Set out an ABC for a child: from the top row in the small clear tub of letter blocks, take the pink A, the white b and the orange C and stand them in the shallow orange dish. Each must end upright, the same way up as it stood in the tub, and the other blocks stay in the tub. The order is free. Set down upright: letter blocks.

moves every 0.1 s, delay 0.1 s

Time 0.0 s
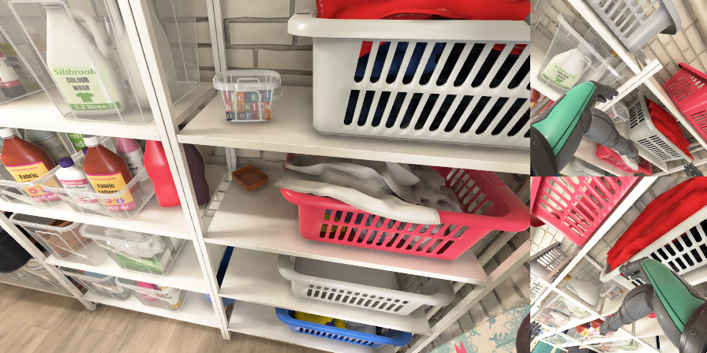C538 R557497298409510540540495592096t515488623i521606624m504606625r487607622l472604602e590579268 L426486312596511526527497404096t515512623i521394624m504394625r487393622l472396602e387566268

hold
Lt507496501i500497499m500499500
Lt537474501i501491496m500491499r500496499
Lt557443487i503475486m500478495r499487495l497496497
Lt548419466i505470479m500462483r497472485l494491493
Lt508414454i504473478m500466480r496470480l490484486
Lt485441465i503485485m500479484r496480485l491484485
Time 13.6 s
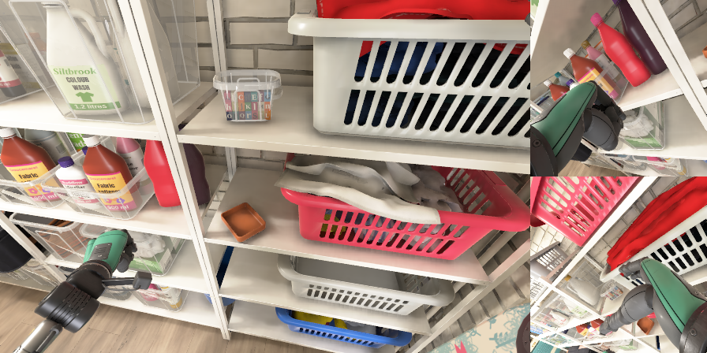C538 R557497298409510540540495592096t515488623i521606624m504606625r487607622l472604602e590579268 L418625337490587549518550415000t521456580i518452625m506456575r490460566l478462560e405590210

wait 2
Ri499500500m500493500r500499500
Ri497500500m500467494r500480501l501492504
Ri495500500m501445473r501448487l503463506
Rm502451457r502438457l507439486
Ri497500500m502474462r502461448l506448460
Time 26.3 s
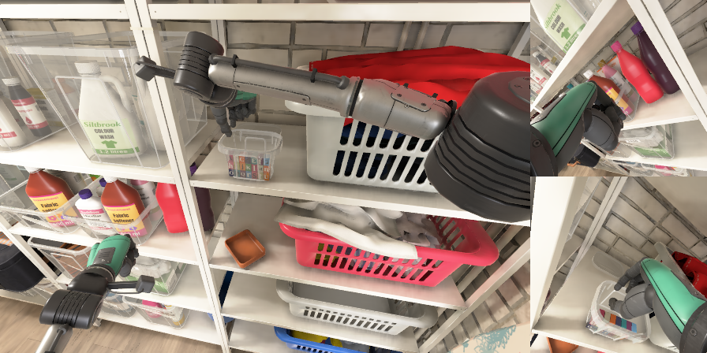C536 R481552371499595532524469592007t515531624i516562626m506543574r490540566l479539559e551522291 L418627341490586549518550415000t521456580i518452625m506456575r490460566l478462560e425601212

hold
hold
hold
R501500500
hold
R500500500
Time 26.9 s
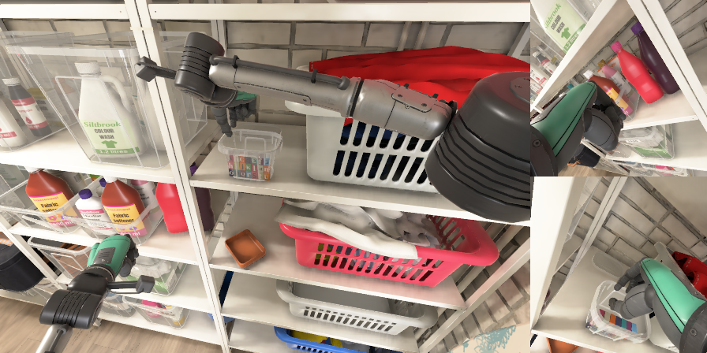C536 R481552371499595532524469592007t515531624i516562626m506543574r490540566l479539559e551523291 L418627341490586549518550415000t521456580i518452625m506456575r490460566l478462560e425601212

hold
R501503499498495503500
R503507498496489506500
R505509499493488509500
R504509500490491510500
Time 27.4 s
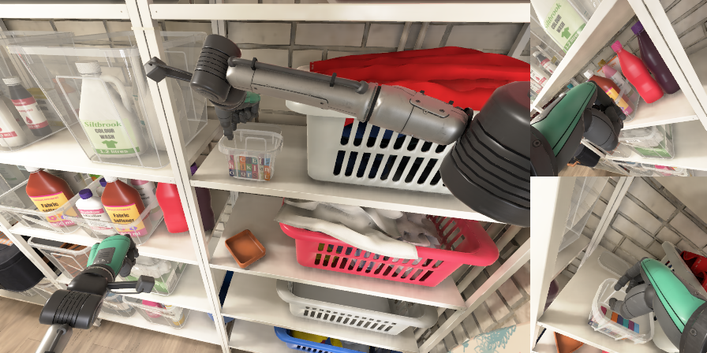C536 R482555370491596527516474595007t515531624i516562626m506543574r490540566l479539559e557524292 L418627341490586549518550415000t521456580i518452625m506456575r490460566l478462560e425601212

R502510501488494510500
R500509502486496509500e502506500
R500508502485497509500e497501501
R500507502484498508500e493499500
R501507501484499507500e490497500
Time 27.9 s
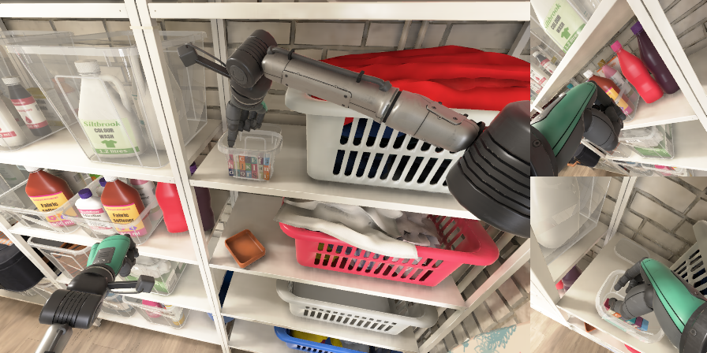C536 R482560370472596501509502600007t515531624i516562626m506543574r490540566l479539559e560528292 L418627341490586549518550415000t521456580i518452625m506456575r490460566l478462560e425601212

R502507500484500507500e488495500
R502506501484500506500e483496499
R500504500484500505500e474498500
R499502500488500503500e478498498
hold
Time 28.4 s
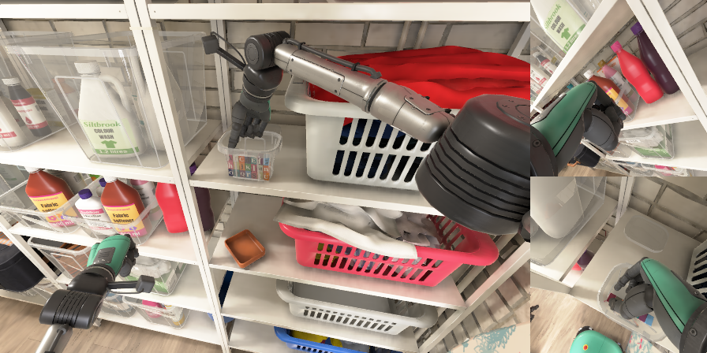C536 R481563369462588472506532594007t515531624i516562626m506543574r490540566l479539559e551527292 L418627341490586549518550415000t521456580i518452625m506456575r490460566l478462560e424601212

hold
hold
hold
hold
hold
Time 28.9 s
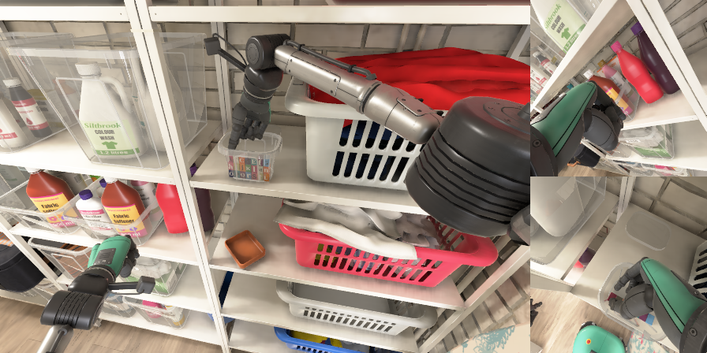C536 R481564369462587471506534594007t515531624i516562626m506543574r490540566l479539559e549527292 L418628341490586549518550415000t521456580i518452625m506456575r490460566l478462560e425602212

R500499499
R500499499
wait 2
R500500500
R499501499500500499500
R499503499500500498500
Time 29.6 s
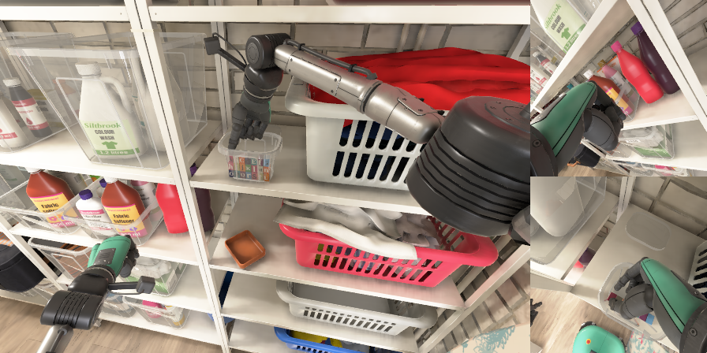C536 R481564369462588471506534594007t515531624i516562626m506543574r490540566l479539559e549527292 L418628341490586549518550415000t521456580i518452625m506456575r490460566l478462560e425602212

R499503500499500498500
R500503500
R500502500500500499500
hold
hold
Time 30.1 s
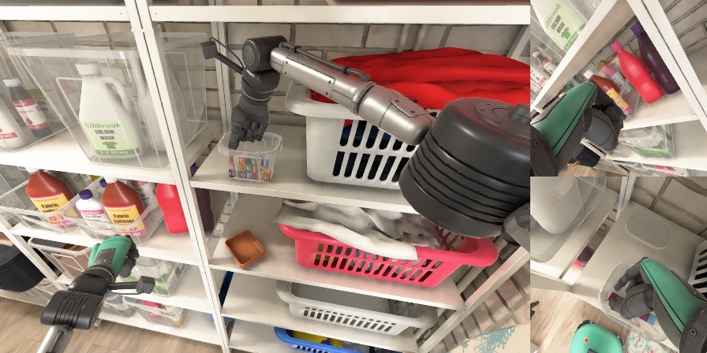C536 R481565369464588470507535594007t515531624i516562626m506543574r490540566l479539559e547528291 L418628341490586549518550415000t521456580i518452625m506456575r490460566l478462560e425602212

R500501500
hold
R500501499
hold
hold
hold
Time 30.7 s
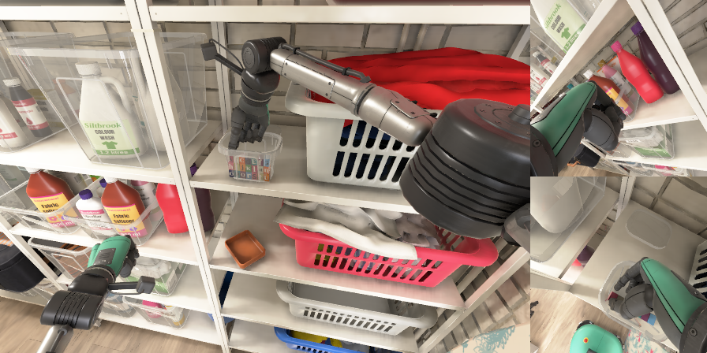C536 R481566369464588470507534594007t515531624i516562626m506543574r490540566l479539559e547528291 L418628341490586549518550415000t521456580i518452625m506456575r490460566l478462560e425602212

R500500500
R500501500
hold
hold
hold
R500501500
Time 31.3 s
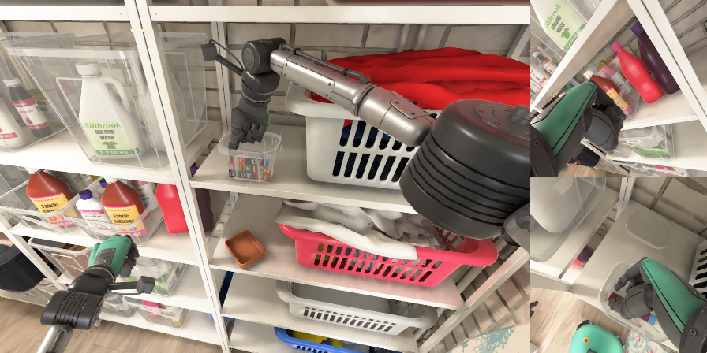C536 R481566369464588470507534594007t515531624i516562626m506543574r490540566l479539559e547528292 L418628341490586549518550415000t521456580i518452625m506456575r490460566l478462560e425602212

hold
R500501500t499501501
R500501500
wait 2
R500501500t499506499i500496499
R500500500t499508499i500494500
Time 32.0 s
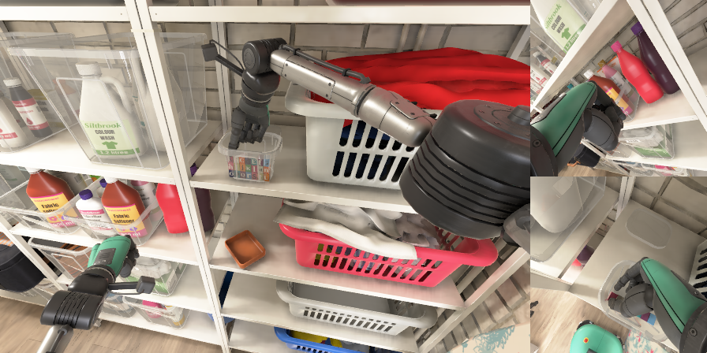C536 R481566369464588470507535594007t516531625i516562626m506543574r490540566l479539559e547528292 L418628341490586549518550415000t521456580i518452625m506456575r490460566l478462560e425602212

hold
Rt500506499i501495500
Rt499507499i500498499
hold
Rt499507499
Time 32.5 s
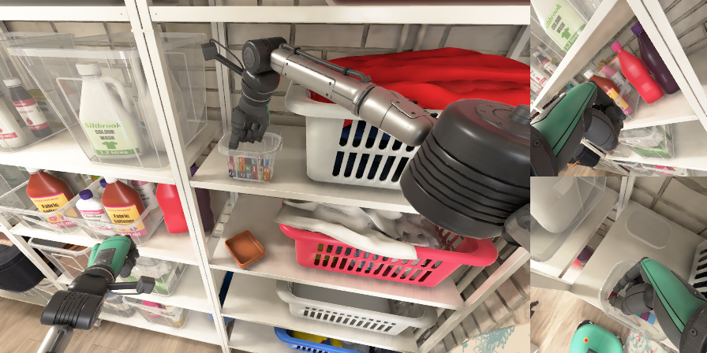C536 R481566369464588470507535594000t516536625i516557626m506543574r490540566l479539559e548528292 L418628341490586549518550415000t521456580i518452625m506456575r490460566l478462560e425602212

Rt500505498i501495499 L500500500
Rt500506498i501494499m500500497r500500497l500500498
Ri501493499
Ri501494498m500500497r500500497l500500497
R499500500i501495498m500500497r500500497l500501498
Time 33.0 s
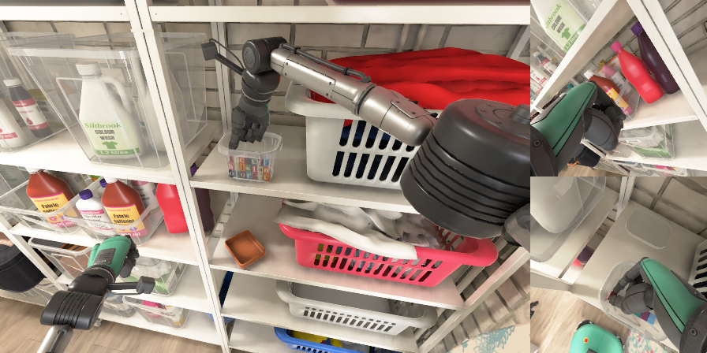C536 R481566369464588470507534594000t516536625i516556626m506543571r490540564l479539558e548528292 L418628341490586549518550415000t521456580i518452625m506456575r490460566l478462560e425602212

R499497500501500500500
R499495500502500500500
R500495500503500500500
R499495499507500499500
R500494499511500498500
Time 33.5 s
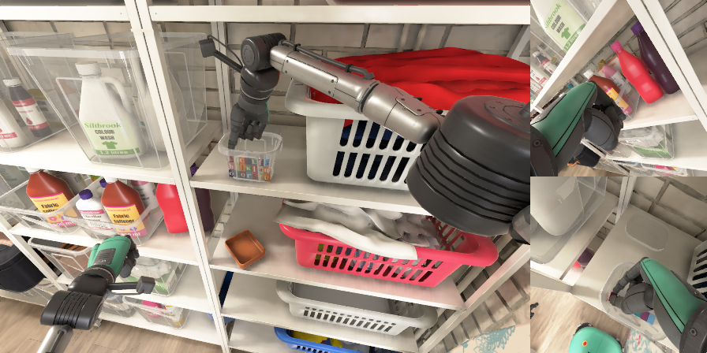C536 R481564369464590474507531595000t515537625i517555625m506544569r490540561l478540556e549527292 L418628341490586549518550415000t521456580i518452625m506456575r490460566l478462560e425601212

R500494499513500498500
R500494499515500498500e521492499
R499494498515500497500e518490497
R499495498513500497500t502507498m500500499r500501499l501500499e514492497
R499494498513499497500
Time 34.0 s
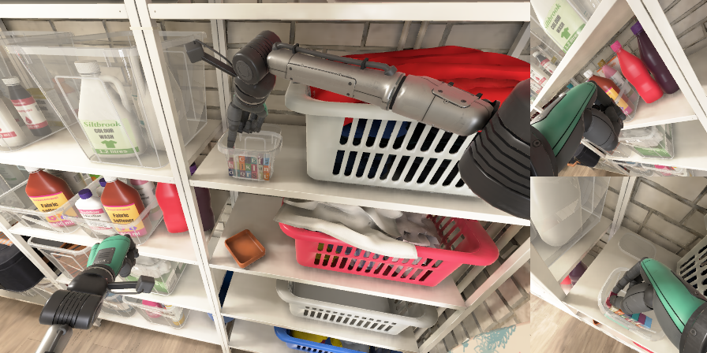C536 R481560369469595498508504600000t515537625i517555625m506544569r490540561l478540556e560523291 L418627341490586549518550415000t521456580i518452625m506456575r490460566l478462560e424601212

R500493498513500496500
R499494498513501496500
R499494498513502496500
R499494497512502494500
R499493497512503493500
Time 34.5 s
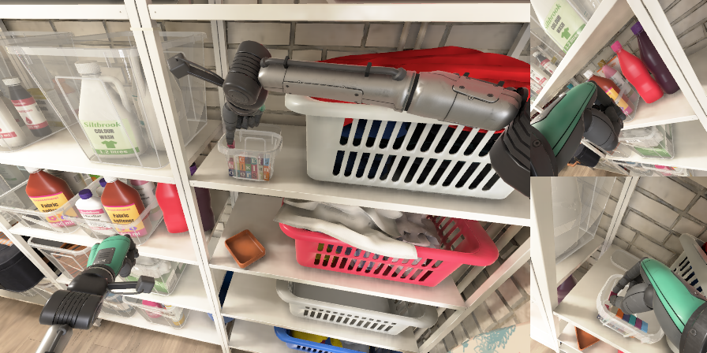C536 R481557369476594523509479597000t515537625i517555625m506544568r490541561l479540555e564519290 L418627341490586549518550415000t521456580i518452625m506456575r490460566l478462560e425601212

R498492497512504493500
R498492496510504493500e490488497
R497490491508506492500
R496489484506509492500e484492498
R495492475502510493500e486503502
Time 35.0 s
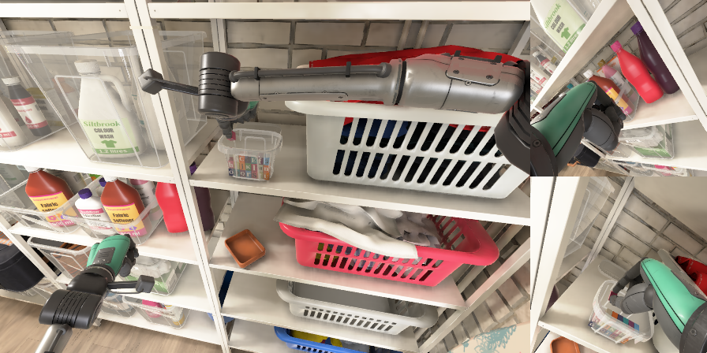C536 R480552366492591542513459590000t515537625i517555625m506544568r490541561l479540555e560513288 L418627341490586549518550415000t521456580i518452625m506456575r490460566l478462560e424601212

R496496468498510495500e490510504
R499501464494510498500
R501507464491509501500
R500520469490507503500
R499534476490505504500
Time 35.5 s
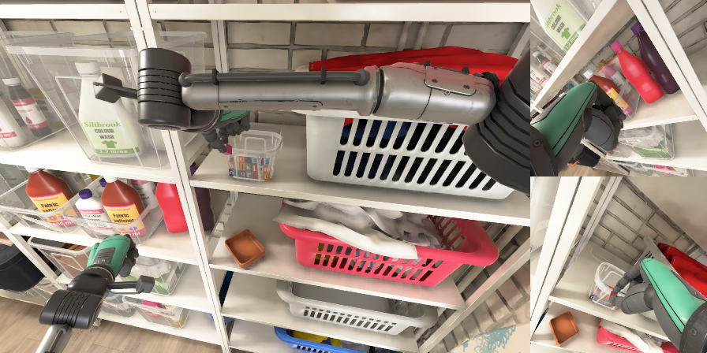C536 R480552349502594535528465590000t515537625i517555625m506544568r490541561l479540555e556515289 L418627341490586549518550415000t521456580i518452625m506456575r490460566l478462560e425601212

R499545483490505505500e500520505
R501550489491506506500e501523505
R502550493492507507500
R504549496492508507500e503539505
R505549497493509508500
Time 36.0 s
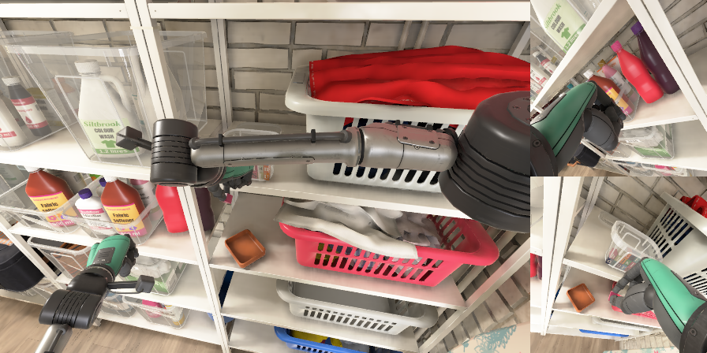C536 R479577341495598520540484590000t515537625i517555625m506544568r490541561l479540555e556526292 L418627341490586549518550415000t521456580i518452625m506456575r490460566l478462560e425601212

R506547497494508508500e504536501
R504530498496505505500e505526499
Re500510500
hold
hold
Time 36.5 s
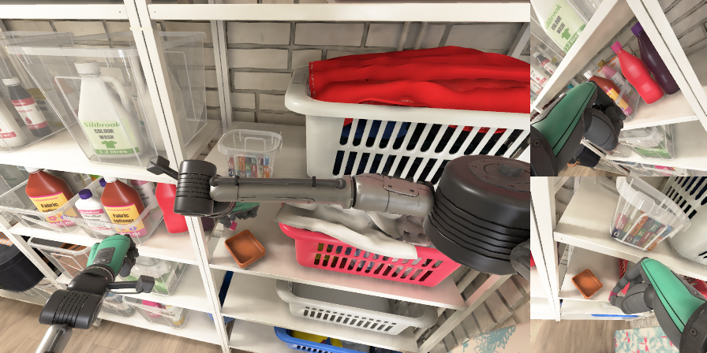C536 R481593340487598513550495586000t515537625i517555625m506544568r490541561l479540555e558541292 L418627341490586549518550415000t521456580i518452625m506456575r490460566l478462560e424601212

hold
hold
R500501500e499504500 L500501500
R500505500e500518499 L500505500e504504500
R500511500e500530498 L500511500e507511500
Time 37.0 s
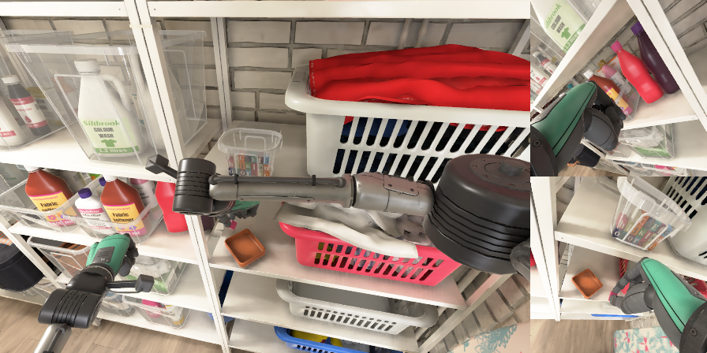C536 R481593340487598513550495586000t515537625i517555625m506544568r490541561l479540555e558542292 L418626341490586549518550415000t521456580i518452625m506456575r490460566l478462560e424601212

R500517500e500537498 L500516500e506518501
R500522500e499542498 L500521500e505523500
R499525500e498544497 L500525500e505524500
R499525500e498541497 L500525500e505523501
R499523500e499537498 L500524500499500500500e504522501
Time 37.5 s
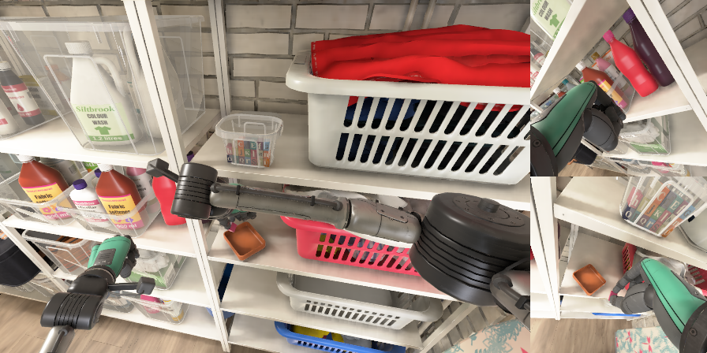C536 R481595340487598513550496586000t515537625i517555625m506544568r490541561l479540555e558552290 L418629340490586549518550415000t521456580i518452625m506456575r490460566l478462560e428601211

R500521500e499534499 L500521500e503521501
R500519500e499531499 L500518499e502520500
R500519499e499530500 L501519499e502520499
R499520499e498531500 L501521500e502521500
R499521500e498533499 L500521500e502521500
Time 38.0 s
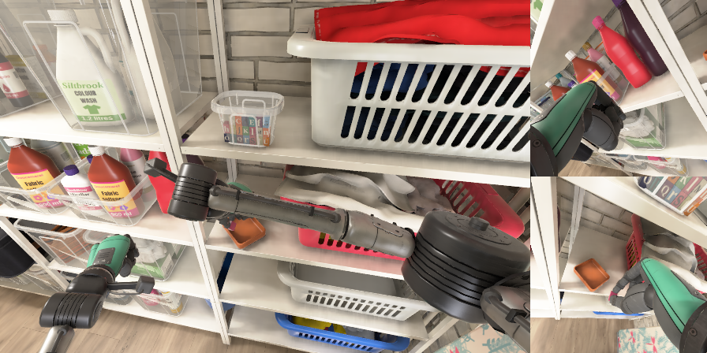C537 R480595338487598513551495586000t515537625i517555625m506544568r490541561l479540555e557559288 L418629338490587548518549415000t521456580i518452625m506456575r490460566l478462560e429601209

R500521500e498532499 L500520500e502520500
R500519500e498530500 L500518500e502519500
R500518500e498530500 L500518500e502519500
R500520500e498532499 L500520500e502519500
R500519500e497531499 L500520500e502519500
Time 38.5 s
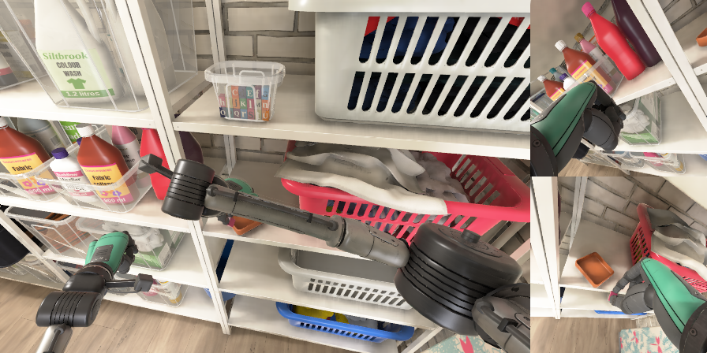C539 R480594335487598513551496586000t515537625i517555625m506544568r490541561l479540555e555564285 L417627335490587548518549415000t521456580i518452625m506456575r490460566l478462560e430599206

R499518500e497531500 L500518500e502519500
R499519500e496533499 L500519500e502520500
R500520500501499500500e495536498 L500520500e503520500
R500516499e495535498 L500516500e502519500
R500511499e493530498 L500511500e501517500
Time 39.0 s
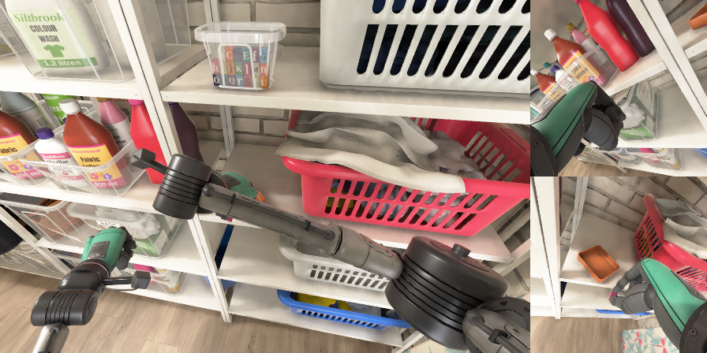C541 R479592331487598513550495586000t515537625i517555625m506544568r490541561l479540555e552569280 L416626331490587548518549415000t521456580i518452625m506456575r490460566l478462560e430597202

Re492522496 Le502510500
hold
L500499500501500500500
hold
hold
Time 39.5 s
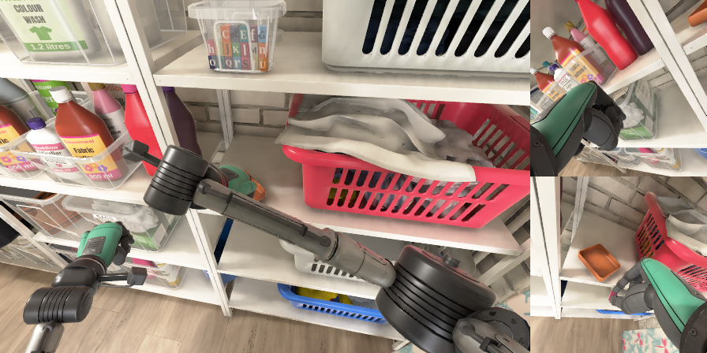C542 R479589329487598513550495586000t515537625i517555625m506544568r490541561l479540555e549574277 L416622330490586549518550415000t521456580i518452625m506456575r490460566l478462560e430598201

L500502500
R500506512499502502500e500497502
R500513531496507507500e501487508
R501518544494510510500e501479512
R502518546494510511500e501475513
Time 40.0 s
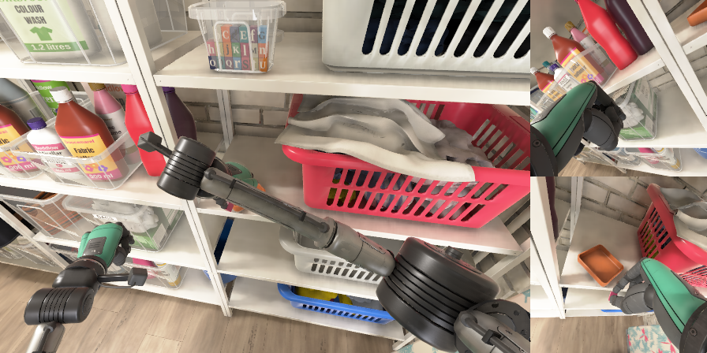C541 R478593338482598510556502583000t515537625i517555625m506544568r490541561l479540555e549572279 L416623330490586549518550415000t521456580i518452625m506456575r490460566l478462560e431598201

R503515543494509512500e500476511
R504512539494508512500e497478509
R504511535494507511500e494480507
R503510530495506510500e492484505
R503512524495505509500e492488503
